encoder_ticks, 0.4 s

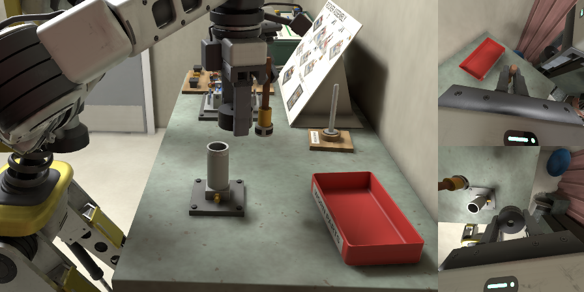R joints -40 124 69 100 -59 107 -149, 382 -280 223, 0 0 -100, 23 -97 0, 49. L joints 142 6 -117 90 -39 28 2, 440 -163 251, 33 -69 -65, -90 -43 0, 11. Torso joints 330. Base. Camera 350 -852 466, 1 89 -45, 100 -2 0
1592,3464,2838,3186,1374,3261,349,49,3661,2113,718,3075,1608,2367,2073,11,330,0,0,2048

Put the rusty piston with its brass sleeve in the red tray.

1593,3464,2838,3185,1374,3262,349,39,3511,2030,709,2827,1590,2427,1997,0,330,0,0,2048
